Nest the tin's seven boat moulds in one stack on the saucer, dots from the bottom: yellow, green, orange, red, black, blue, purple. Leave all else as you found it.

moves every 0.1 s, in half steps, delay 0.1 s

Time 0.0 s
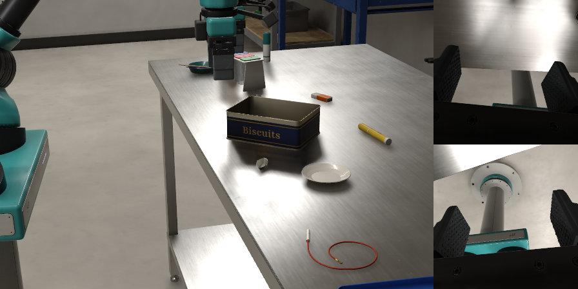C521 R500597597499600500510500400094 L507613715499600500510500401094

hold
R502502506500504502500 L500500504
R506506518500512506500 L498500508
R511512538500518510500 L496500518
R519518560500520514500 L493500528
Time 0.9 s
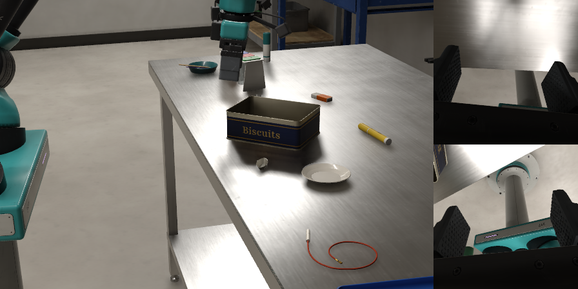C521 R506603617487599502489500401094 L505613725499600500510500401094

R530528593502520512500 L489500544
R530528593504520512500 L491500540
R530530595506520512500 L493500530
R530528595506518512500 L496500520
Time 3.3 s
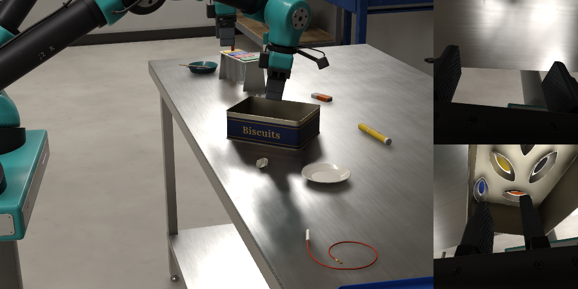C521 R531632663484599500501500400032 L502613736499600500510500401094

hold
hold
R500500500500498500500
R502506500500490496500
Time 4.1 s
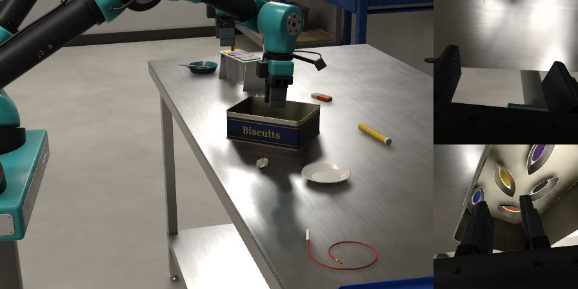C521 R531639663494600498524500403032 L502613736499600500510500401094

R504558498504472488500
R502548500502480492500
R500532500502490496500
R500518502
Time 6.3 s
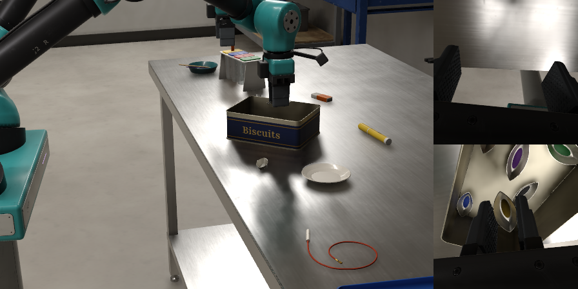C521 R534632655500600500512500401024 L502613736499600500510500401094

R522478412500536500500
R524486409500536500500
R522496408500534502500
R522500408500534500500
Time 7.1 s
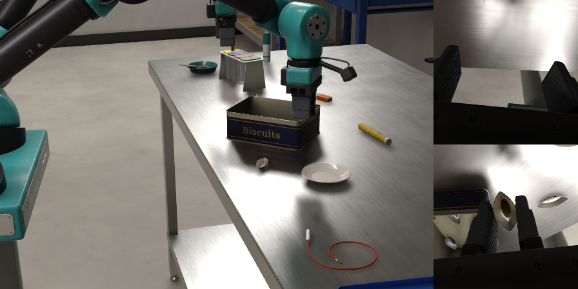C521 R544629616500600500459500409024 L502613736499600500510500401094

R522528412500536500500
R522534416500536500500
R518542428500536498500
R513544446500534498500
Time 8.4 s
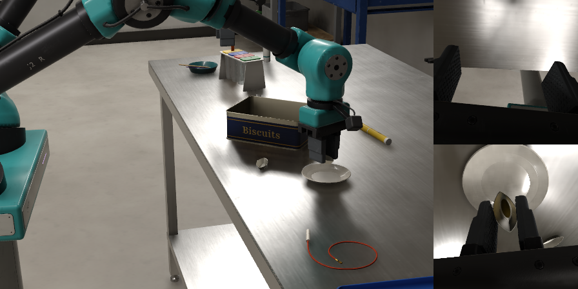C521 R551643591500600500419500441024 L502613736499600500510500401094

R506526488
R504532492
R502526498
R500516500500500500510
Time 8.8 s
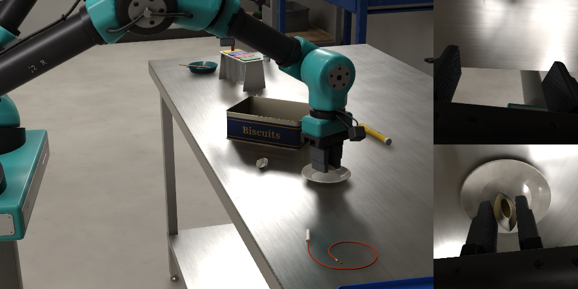C521 R552648589500600500419500441024 L502613736499600500510500401094

R500506500500500500506
hold
hold
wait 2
R500486502500498500500
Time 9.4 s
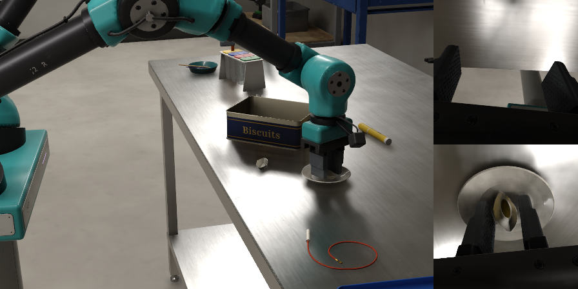C521 R552650589500600500419500441030 L502613736499600500510500401094

R498472508500494500500
R495460534502488502500
R491456564504482504492
R486456588506478506500
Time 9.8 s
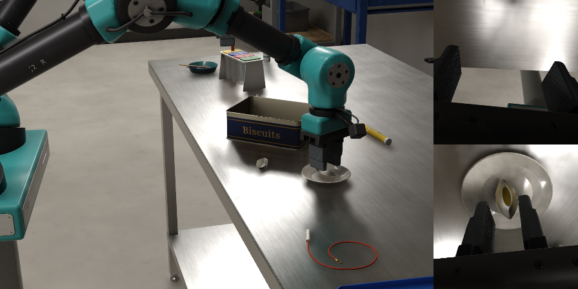C521 R552645592499600501422500438030 L502613736499600500510500401094

R486460598506476506500
R484464606506476506500
R484468606504478504500
R484474600504478506500
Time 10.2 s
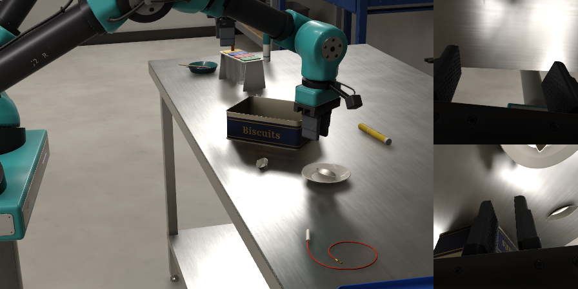C521 R548636613495600504434500425022 L502613736499600500510500401094

R486480592504478506500
R490492568504478506500
R493500542504480506500
R498504518504488504500
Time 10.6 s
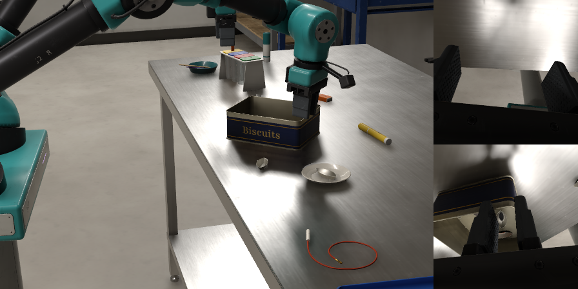C521 R545632633489599506449499414022 L502613736499600500510500401094

hold
hold
hold
R494494510498500496500
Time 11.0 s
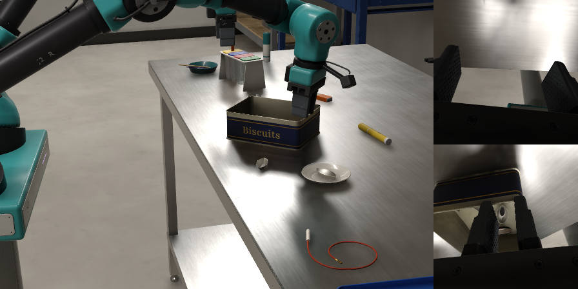C521 R544632634488599507452500412022 L502613736499600500510500401094

R486492520496500492500
R483504526494500490500
R485528522494500492500
R492554514494500492500
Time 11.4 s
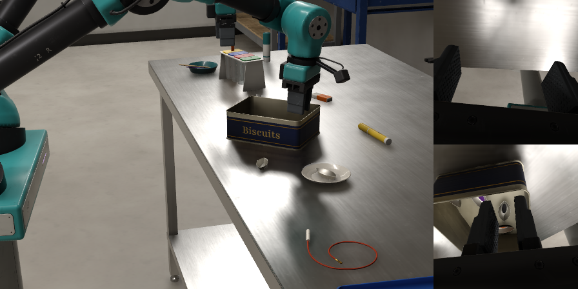C521 R542632637493600504452500412022 L502613736499600500510500401094

R498574504494500492500
R500570500496500492500
R500554500498500494500
R502530500
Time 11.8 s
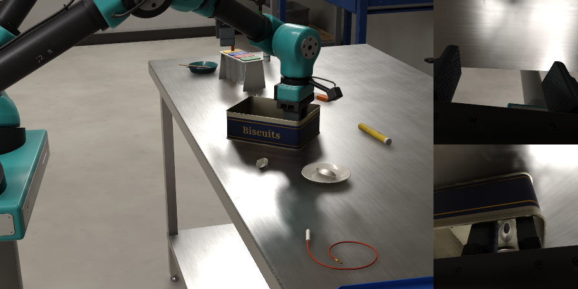C521 R541646639498600500452499412022 L502613736499600500510500401094

R500518500
R496506502
R492504506
R486506512
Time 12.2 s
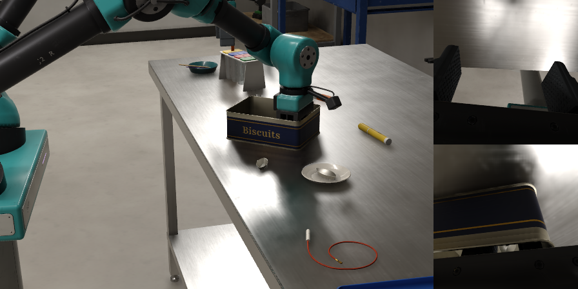C521 R541650639500600500452500412022 L502613736499600500510500401094

R482506516
R484506514
R488504510
R494498506
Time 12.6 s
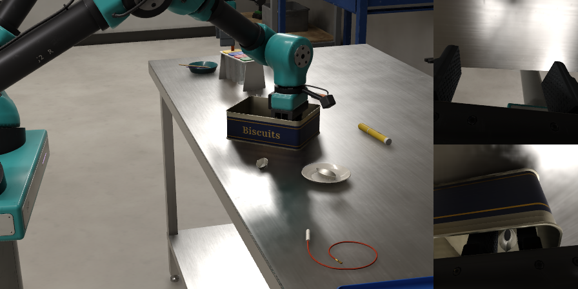C521 R538650642500600500452500412022 L502613736499600500510500401094

R496492502500502500500
R500492500500514500500
R500496502500532500500
R500500502500556500500
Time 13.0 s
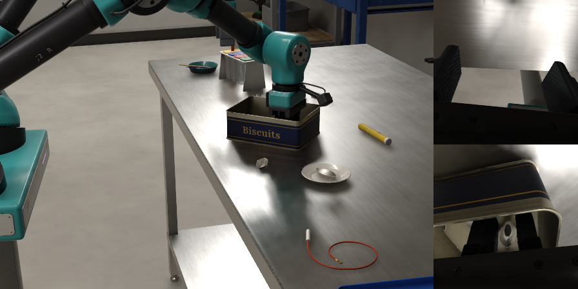C521 R537648642500600500448500415022 L502613736499600500510500401094

R500498500502576500500
R502500500502584500500
R500500500500586500507
R500500500500586500500
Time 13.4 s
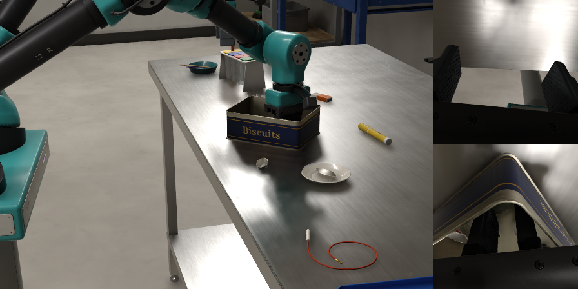C521 R538649643500600500409500459022 L502613736499600500510500401094

R500498500500586500500
R500500500500586500500
R502500500500582498500
R508500494500566498500
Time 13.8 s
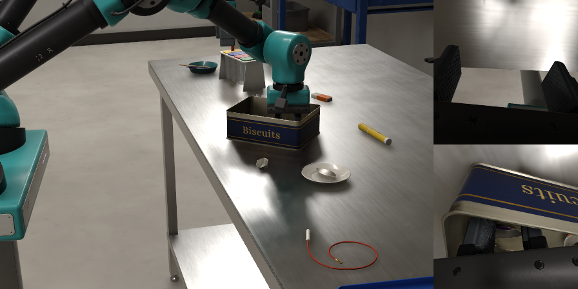C521 R537648643500600500401500514029 L502613736499600500510500401094

R512500490500544500500
R510500492500522500500
hold
hold
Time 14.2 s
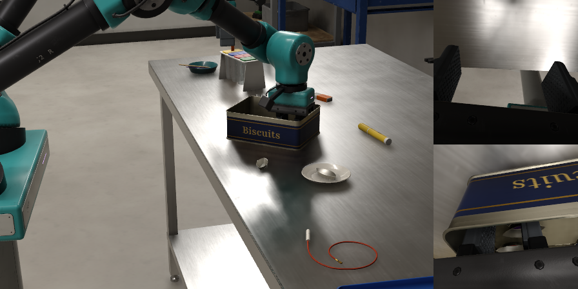C521 R539648641500600499412500548029 L502613736499600500510500401094

hold
R500488500
R500474500
R500450500
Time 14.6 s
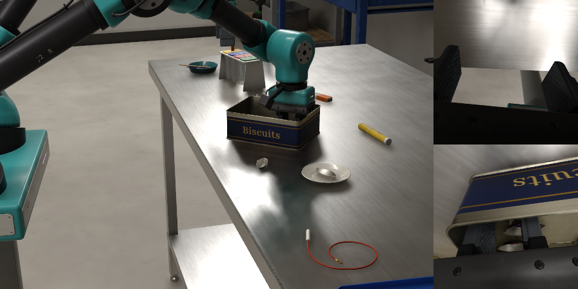C521 R539646641500600499412501548029 L502613736499600500510500401094

R502436500
R504438502
R510454504
R518478504
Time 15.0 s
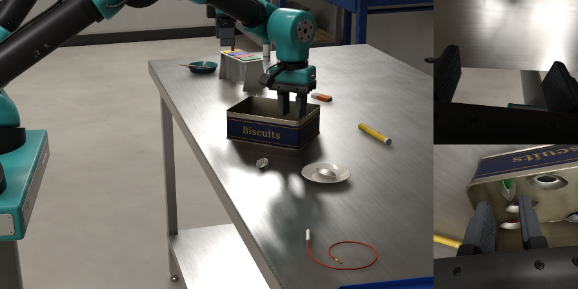C521 R540634641500600500412501548029 L502613736499600500510500401094

R522498505
R514504504
hold
R500500500
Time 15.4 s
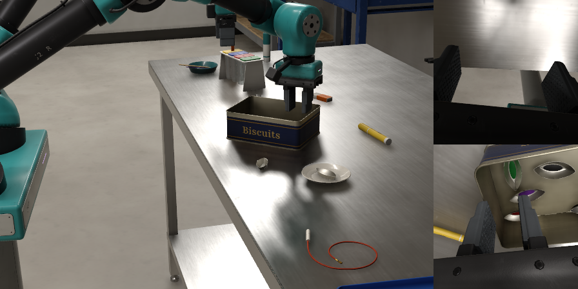C521 R543633642500600499412500548029 L502613736499600500510500401094

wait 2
R496496500
R492498498
R482516496
R476540493
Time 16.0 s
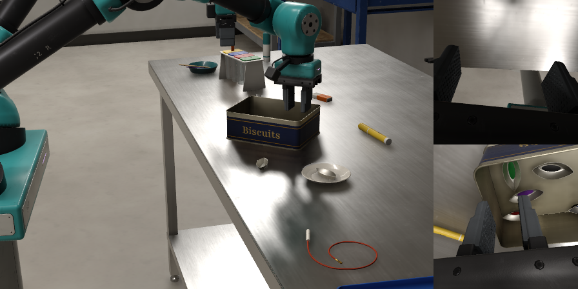C521 R542633642500600499412501548029 L502613736499600500510500401094

R484558494
R494566496
R498558500
R498542500502500500500
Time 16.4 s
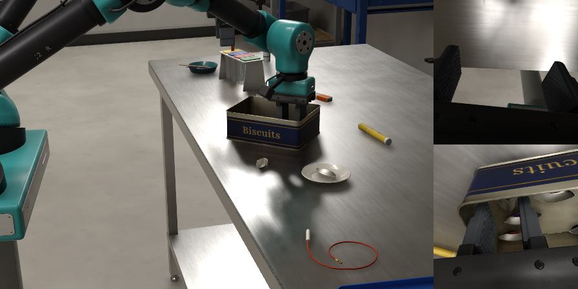C521 R539644641500600499412500548029 L502613736499600500510500401094

R500526500
R500514500
R500506500
hold
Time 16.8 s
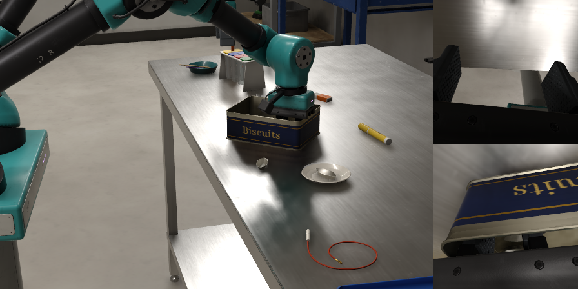C521 R539650641500600500412500548029 L502613736499600500510500401094

R500500500
R500500502500500500491
hold
R500500500
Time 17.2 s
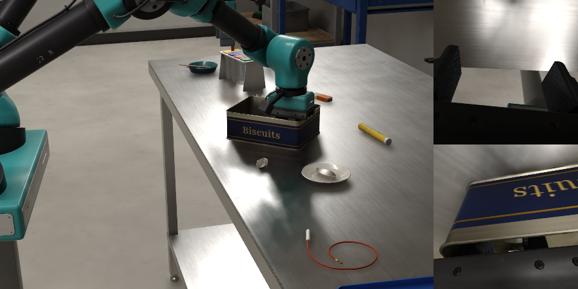C521 R539651641500600500412500548026 L502613736499600500510500401094

hold
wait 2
R500486500
R500470500500496500500
R500446500500484500500
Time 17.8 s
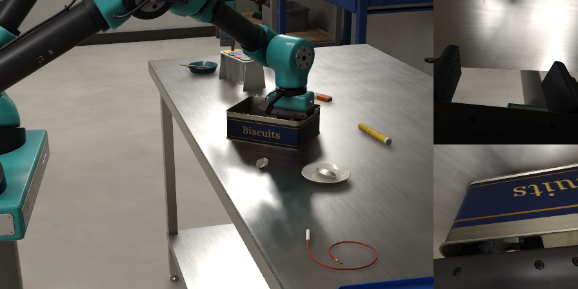C521 R539649641500600500412500547024 L502613736499600500510500401094

R500430498498472500500
R500428492498464500500
R500438482500462502500
R499460454500462502500
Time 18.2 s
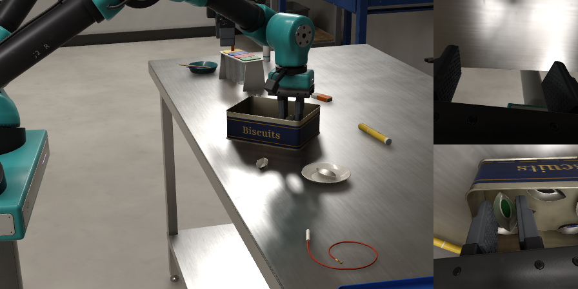C521 R539636640501600500405501531024 L502613736499600500510500401094

R498480424500464500500
R498500408500464500500
R498510402500462500500
R498518400500462500500
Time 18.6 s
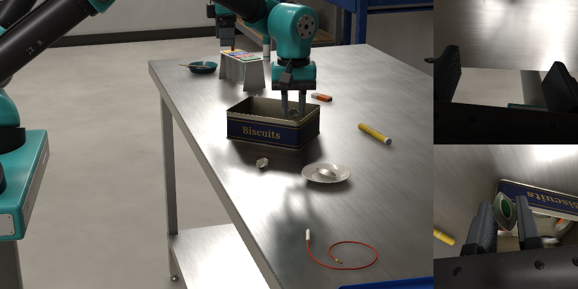C521 R539631623500600500400500499024 L502613736499600500510500401094

R496522402498464500500
R496526402498464500500
R498530404500464500500
R498530412500464500500
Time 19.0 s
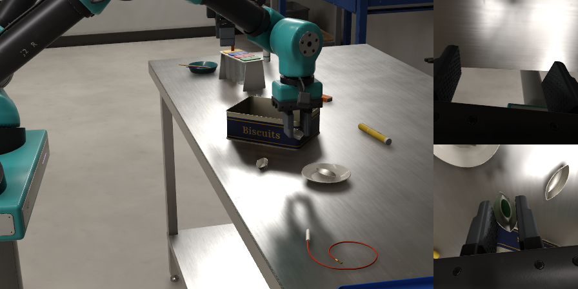C521 R539636602500600500404500472024 L502613736499600500510500401094

R498530426500462500500
R499524450498464500500
R501516472498468500500
R500508490500480500500
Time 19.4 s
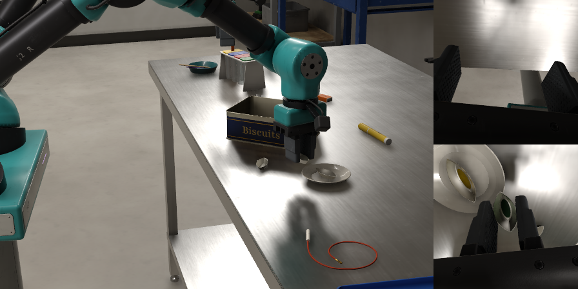C521 R539642588500600500415500447024 L502613736499600500510500401094

R500504496
hold
hold
R514502502
